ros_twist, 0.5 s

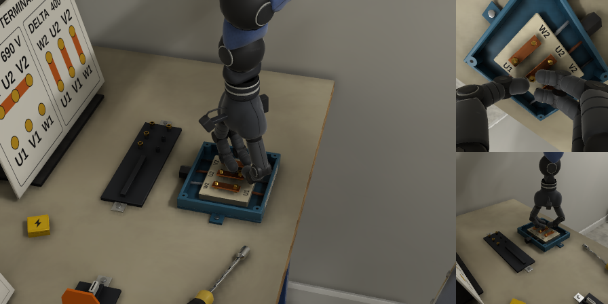R 651 -196 836, -2 -4 -100, 94 -35 0, 7, tips 0 -15 159, 15 14 160, -15 14 160. Base. Camera -25 680 1718, 50 -62 -60, -77 -64 2

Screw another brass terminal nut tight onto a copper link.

twist: {linear: {x: -0.003, y: 0.001, z: -0.001}, angular: {x: 0.00, y: 0.01, z: -0.35}}
gripper: {position: 0.000}
thumb: {thumb_x: 0.000, thumb_y: 0.009, thumb_z: -0.005}
index: {index_x: 0.000, index_y: -0.010, index_z: -0.005}
middle: {middle_x: 0.000, middle_y: -0.006, middle_z: -0.002}
cmd_vel: {linear: {x: 0.000, y: 0.000}, angular: {z: 0.000}}
